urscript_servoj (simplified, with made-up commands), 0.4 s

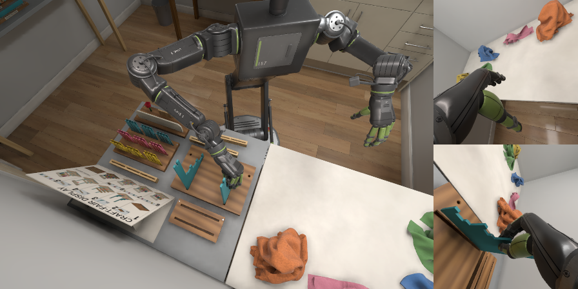R joints 106 62 -122 111 53 -26 3, 541 -249 146, 50 -22 -84, 49 87 6, 2, tips 16 37 125, 24 54 126, 6 54 126, -10 42 59, -21 41 53. L joints 52 56 -31 129 57 -101 50, 435 250 235, 0 0 -100, -100 0 0, 96, tips 15 12 123, 21 -106 124, 4 -106 125, -13 -107 122, -28 -104 102. Torso joints 417. Base. Camera 755 -299 876, -47 3 -88, 13 99 -3
right: servoj([1.8505, 1.0886, -2.1363, 1.9455, 0.9280, -0.4558, 0.0513])
right: rq_move(250)
right: set_thumb([0.016, 0.037, 0.125])
right: set_index([0.024, 0.054, 0.126])
right: set_middle([0.006, 0.054, 0.126])
right: set_ring([-0.010, 0.042, 0.059])
right: set_little([-0.021, 0.041, 0.053])
left: servoj([0.9148, 0.9756, -0.5495, 2.2589, 0.9901, -1.7686, 0.8745])
left: rq_move(0)
left: set_thumb([0.015, 0.012, 0.123])
left: set_index([0.021, -0.106, 0.124])
left: set_middle([0.004, -0.106, 0.125])
left: set_ring([-0.013, -0.107, 0.122])
left: set_little([-0.028, -0.104, 0.102])
set_torso([0.417])
set_base([0.000, 0.000, 0.0000])

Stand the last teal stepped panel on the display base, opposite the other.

right: servoj([1.8776, 1.0714, -2.1679, 1.9302, 0.9984, -0.4433, -0.0195])
right: rq_move(254)
right: set_thumb([0.017, 0.046, 0.123])
right: set_index([0.023, 0.049, 0.124])
right: set_middle([0.006, 0.050, 0.124])
right: set_ring([-0.011, 0.042, 0.058])
right: set_little([-0.021, 0.040, 0.054])
set_base([0.000, 0.000, -0.0002])
